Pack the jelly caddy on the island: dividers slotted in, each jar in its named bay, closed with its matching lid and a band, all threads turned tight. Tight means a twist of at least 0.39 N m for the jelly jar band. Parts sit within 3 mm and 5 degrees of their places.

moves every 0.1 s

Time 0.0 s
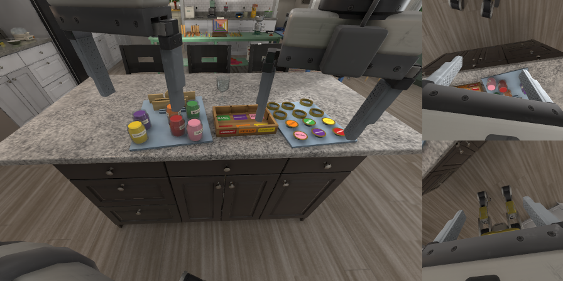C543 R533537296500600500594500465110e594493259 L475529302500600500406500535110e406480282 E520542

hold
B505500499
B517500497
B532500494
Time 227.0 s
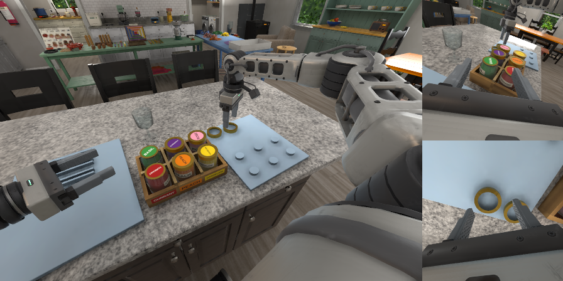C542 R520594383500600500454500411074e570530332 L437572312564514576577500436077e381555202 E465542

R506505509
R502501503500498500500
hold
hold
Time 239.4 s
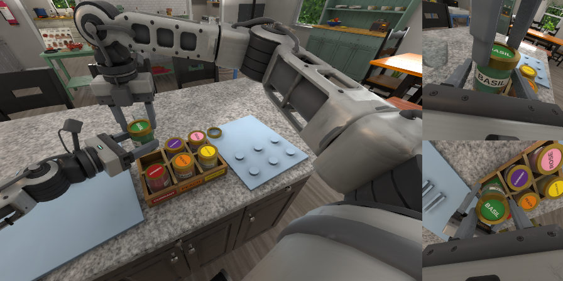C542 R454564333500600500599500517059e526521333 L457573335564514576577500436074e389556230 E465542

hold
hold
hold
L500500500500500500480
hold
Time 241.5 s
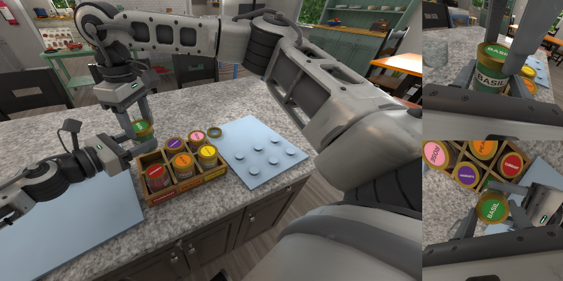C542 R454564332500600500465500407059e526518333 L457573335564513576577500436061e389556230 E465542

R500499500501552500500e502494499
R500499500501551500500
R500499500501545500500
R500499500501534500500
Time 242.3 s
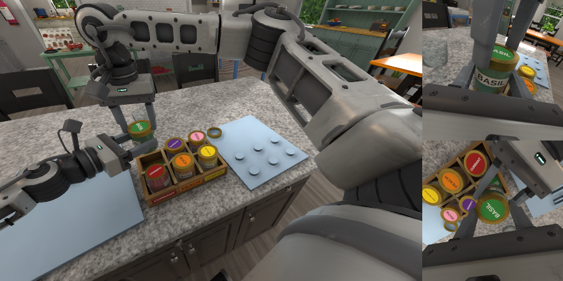C542 R454565332500600500402500483059e526516332 L457573335564513576576499436061e389556230 E465542

R500498500501510500500
R500499500501506500500
hold
hold
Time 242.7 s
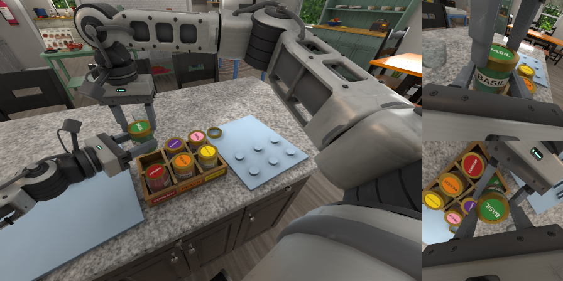C542 R454565332500600501401500490059e526515332 L457573335565513574575499434061e389557230 E465542

R500499500500506499500
R500499500500509500500
R500499500500510500500e501496499
R500498501500510500500
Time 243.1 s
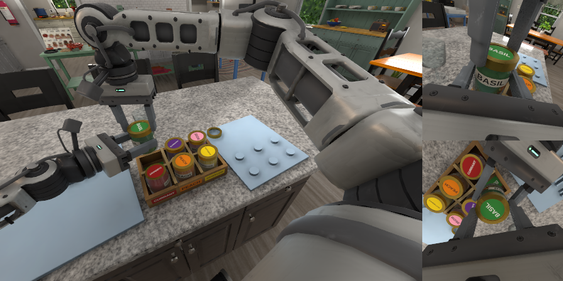C542 R454565332500600500400500495059e526515332 L457573335566513574575499433061e389556230 E465542

hold
R500499500501505500500
hold
hold
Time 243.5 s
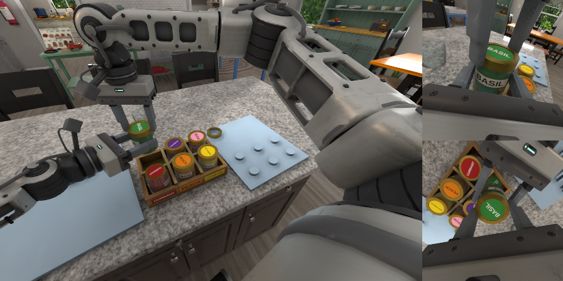C542 R454565332500600501400500501059e526514332 L457573335566514574575500434060e389556230 E465542

R500498501500505500500
R500499501500507500500
R500499500500508500500
R500499500500509500500
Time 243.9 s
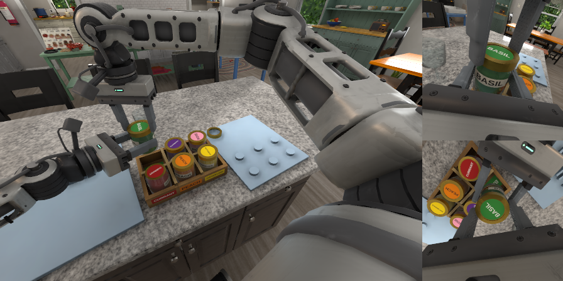C542 R454565332500600500400500504059e526514332 L457573335566514574575499433060e389556230 E465542

hold
hold
L499500501500496500517
hold
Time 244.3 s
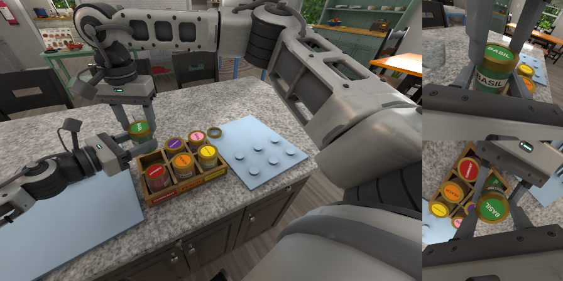C542 R454565332500600500400500508059e526514332 L457573335566514573574499433060e389556230 E465542

hold
hold
L499500499
L495500493
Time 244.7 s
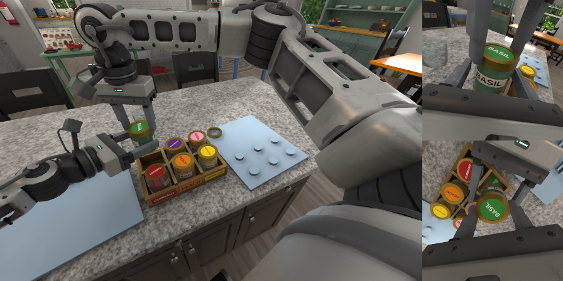C542 R454565333500600500401500512059e526514332 L456573335564514576576499435077e389555230 E465542

R500499500 L489500485
R501505499500499500500 L479500473
R501514500500498500500 L474500462
R501527500500496500500 L480500452
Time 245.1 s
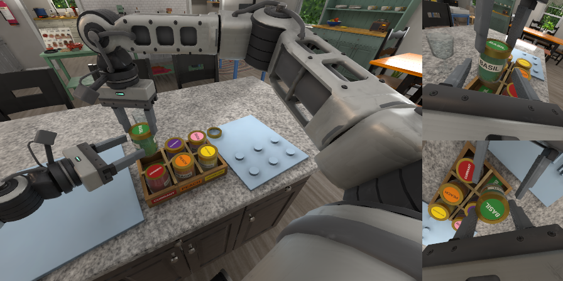C542 R454568332500600500400500510059e526516332 L448573324564514576577499436077e384556217 E465542

R501535500500496500500 L491499447
R501537500500497500500 L499500446
R500533499 L502500449
R500525499 L503500461
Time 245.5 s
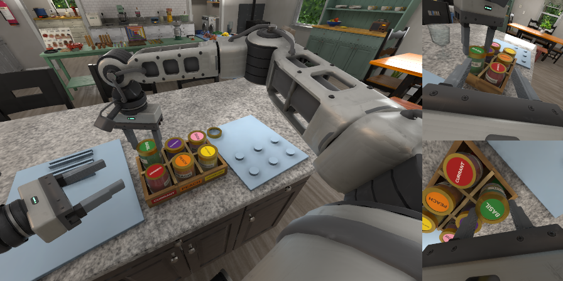C542 R455584333500600500400500506059e527523334 L446573301563514576577499436077e381554195 E465542

R500515500 L503500475
R500507500 L502500488
R500502500500500500510
R500501500500500500509
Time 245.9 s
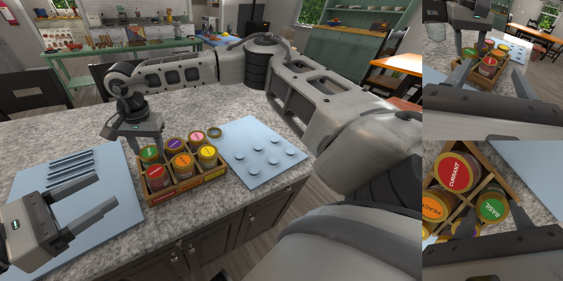C542 R454588333500600501400500506069e526525334 L447573295564514576577499436077e382554188 E465542

R500501500
hold
hold
hold
R500493500
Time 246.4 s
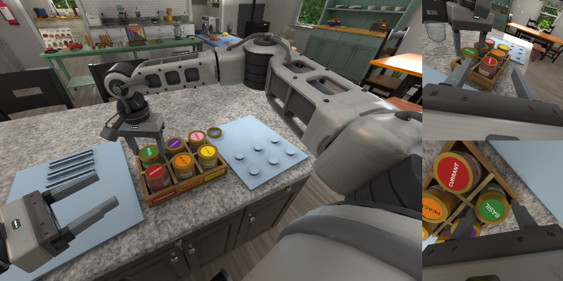C542 R455588333500600500400500506068e526525334 L447573295564514576576499436077e382554188 E465542

R502486502500500500506
R508484507500498500500
R516488514499495500500
R525493523499491500500
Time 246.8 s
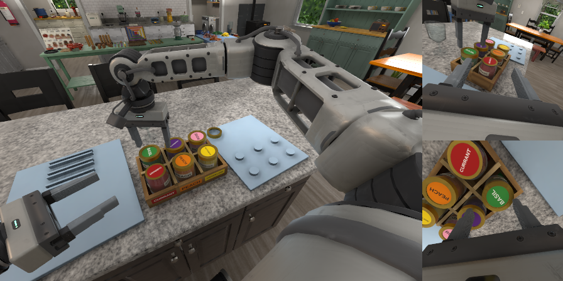C542 R459582337500600500400500500074e530523335 L447573295564514576576499436077e382554188 E465542

R533497530500489500500
R537499533500488500500
R538500534500488500500e533499501
R537501534500488499500
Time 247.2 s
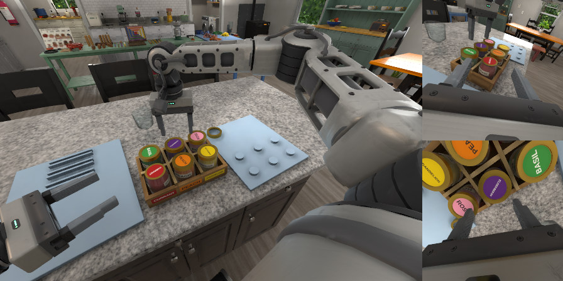C542 R475582351500600500402500483074e544523336 L447573295564514576576499436077e382554188 E465542

R537500534500488499500
R538500534500488500500
R538502534501488500500
R536506533501487500500
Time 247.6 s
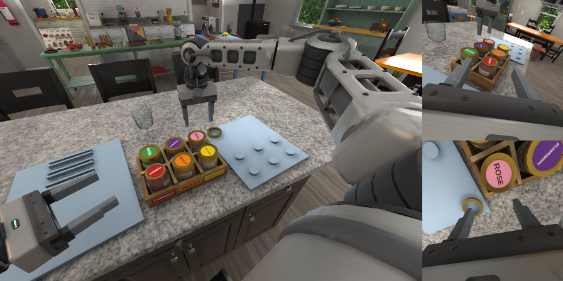C542 R490582364500600500406500467074e556525335 L447573295564514576576499436077e382554188 E465542

R534511531500487500500
R529520526500488500500
R521527519500490500500
R512525511500492499500
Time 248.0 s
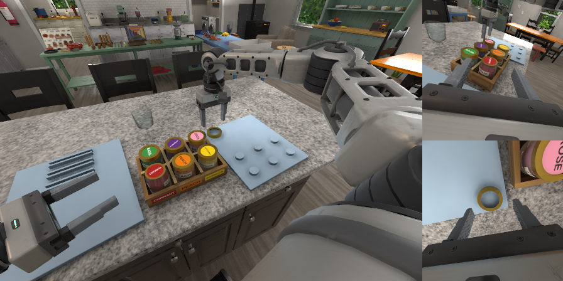C542 R503591376500600499413500450074e561529334 L447573295564514576577499436077e382554188 E465542

R504518505501495500500
R501509501501497500500
hold
hold
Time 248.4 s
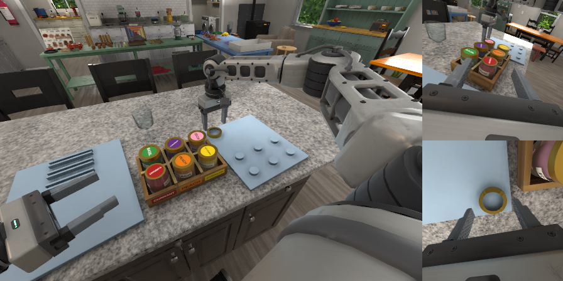C542 R504595376500600500416500447074e561531334 L447573295564514576577499436077e382554188 E465542

R499504500
R499509500
R500515500
R500519500
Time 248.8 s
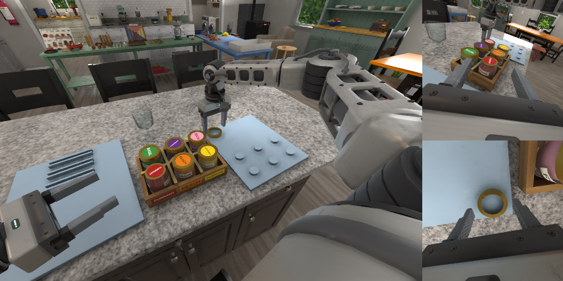C542 R503598376500600500415500447074e561532334 L447573295564514576576499436077e382554188 E465542

R500517499
R500511500
R500505500
R500502500
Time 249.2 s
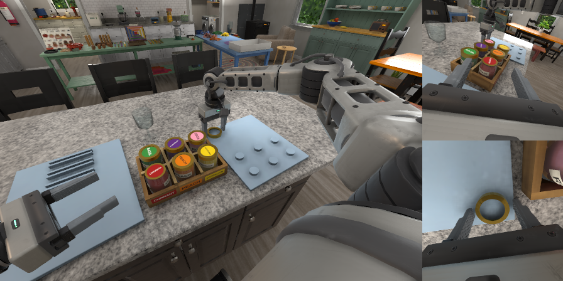C542 R503604376500600500415500447074e560534334 L447573295564514576576499436077e382554188 E465542

hold
hold
R500500500500500500472
hold
hold
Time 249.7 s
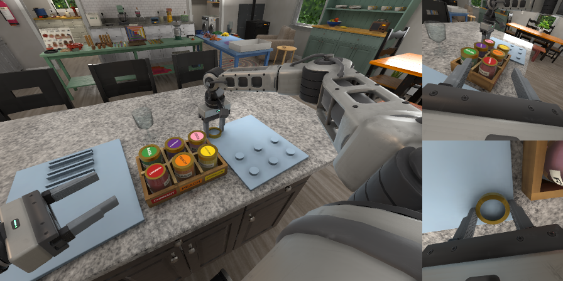C542 R503604376500600500415500447060e560534334 L447573295564514576576499436077e382554188 E465542

hold
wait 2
R500491500
R500482500500498500500e503491500
R499473498500492500500e503487499
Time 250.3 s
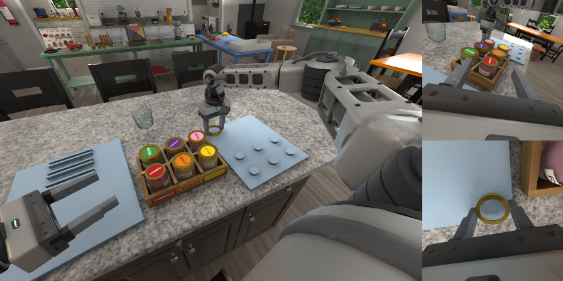C542 R503600376500600500416500446060e561533334 L447573295564514576576499436077e382554188 E465542

R497470495499485500500e502486499
R495471492499482500500
R493474490500481500500
R491478487500481500500
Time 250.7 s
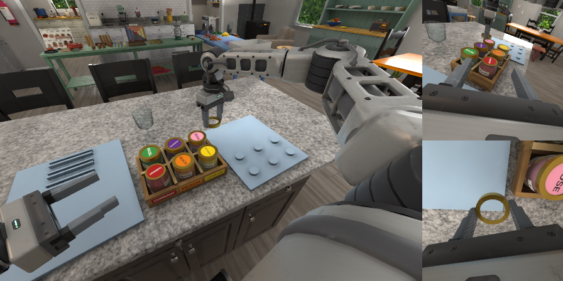C542 R501588373500600500432500427060e562528334 L447573295564514576576499436077e382554188 E465542

R490482484500481500500
R488487481500481500500
R486491479500481500500
R485494478499481500500
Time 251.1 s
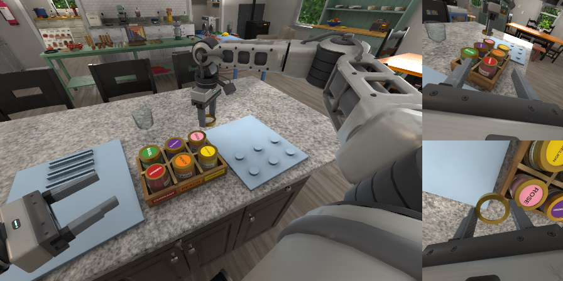C542 R496582365500600500456500410060e561525334 L447573295564514576576499436077e382554188 E465542

R485497477499481500500
R485499476500482500500
R485500476500482500500
R484500476500481500500
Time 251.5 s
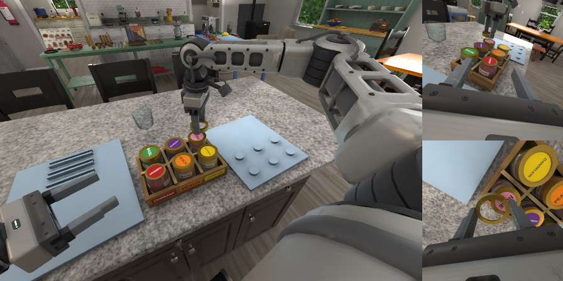C542 R491581356500600500479500402060e559525334 L447573295564514576576499436077e382554188 E465542

R484500476500481500500
R485500476499481500500
R485500476499481500500
R484500476500481500500e488495501
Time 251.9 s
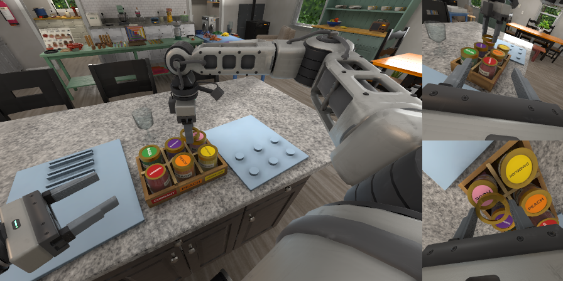C542 R484581346500600500508500400060e554525335 L447573295564514576576499436077e382554188 E465542

R484499476500481501500
R485499476500481500500
R485500476500481500500
R484500476500481500500
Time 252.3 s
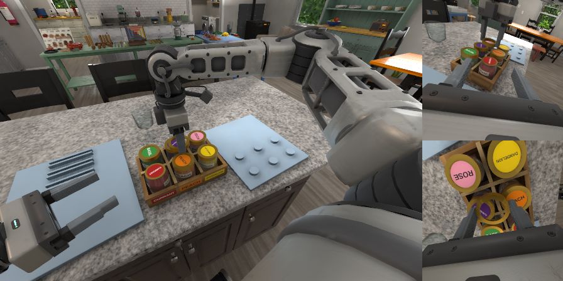C542 R476581334500600500540500408060e548523336 L447573295564514576577499436077e382554188 E465542

R484500476499482500500
R485500476499482500500
R485500476500481500500
R484500476500481500500
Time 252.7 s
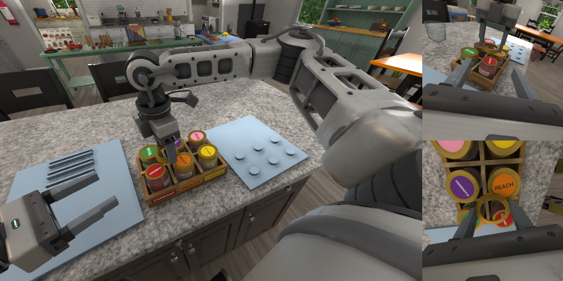C542 R469581324500600500564500423060e540523336 L447573295564514576577499436077e382554188 E465542

R485500477500482500500
R488500481500485501500
R491499486500489501500
R495499493500494500500
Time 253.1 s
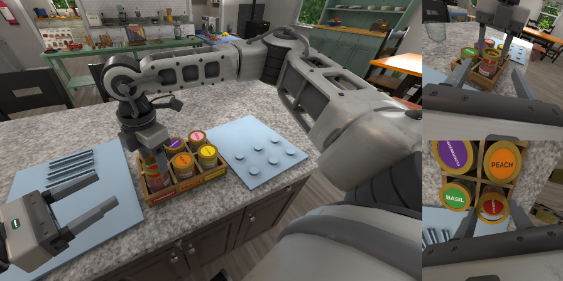C542 R464581316500600500579500438060e533523335 L447573295564514576576499436077e382554189 E465542

hold
hold
hold
hold
R500504500
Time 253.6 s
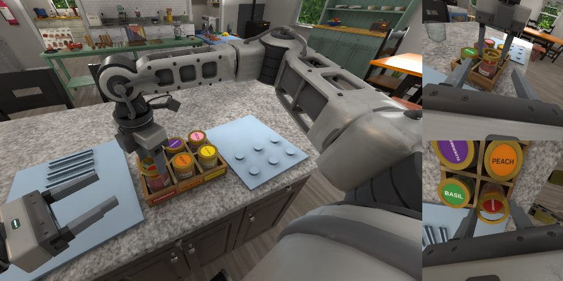C542 R463580315500600500581500441060e533523335 L447573295564514576576499436077e382554188 E465542

R501508500
R501511500
R500511500
R500509500
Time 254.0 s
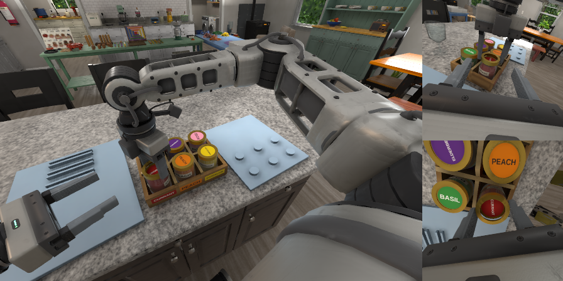C542 R464585315500600500581500441060e533525335 L447573295564514576576499436077e382554188 E465542

R500507500
R500506500
R500505500
R500504500
hold
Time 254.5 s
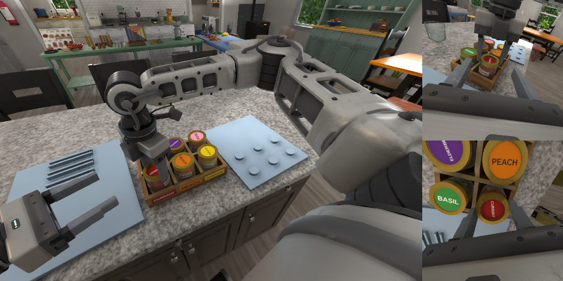C542 R463587315500600500581500441060e532526335 L447573295564514576577499436077e382554189 E465542

hold
R500504500500508500500
R500504500500518500500e500499500
R500504500500532500500e500498500
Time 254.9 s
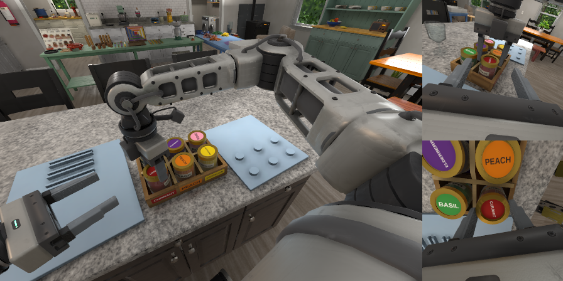C542 R463587315500600500569500427060e533526335 L447573295564514576576499436077e382554189 E465542

R500504500500544500500e500499500
R500504500500551500500e500500500
R500504500500554500500e500500500
R500505500500554500500e500499500
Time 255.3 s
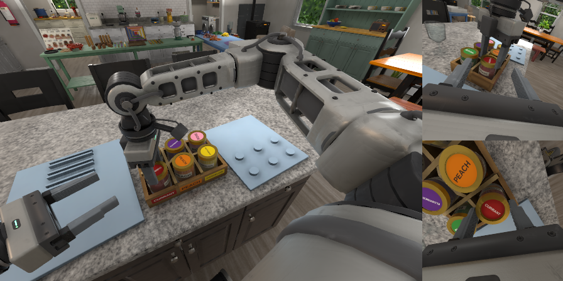C542 R464587315500600500511500401060e532525335 L447573295564514576576499436077e382554189 E465542

R500505500500554500500e500499500
R500505501500554500500e500499500
R500505501500554500500e500500500
R500505501500555500500e500500500
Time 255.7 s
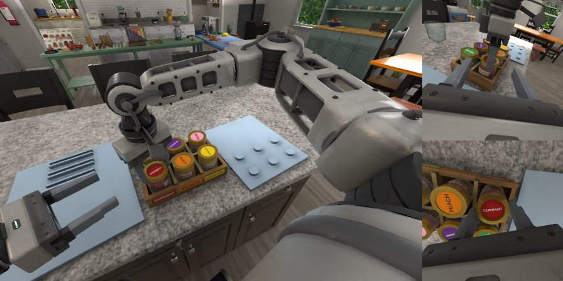C542 R463587315500600500429500429060e532524335 L447573295564514576576499436077e382554189 E465542

R500505501500555500500e500500500
R500505501500554500500e500499500
R500505501500554500500e501498500
R500505501500554500500e501498500
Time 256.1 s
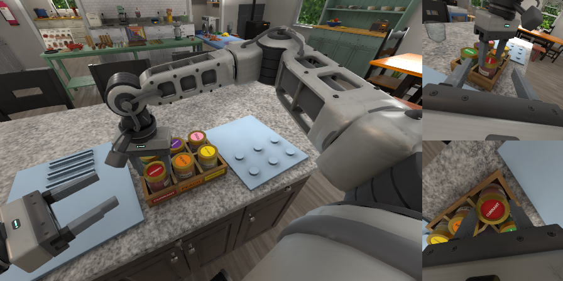C542 R463587315500600500400500501060e532523335 L447573295564514576576499436077e382554189 E465542

R500505501500554500500e501498500
R500505501500553500500
R500505501500550500500
R500505501500539500500
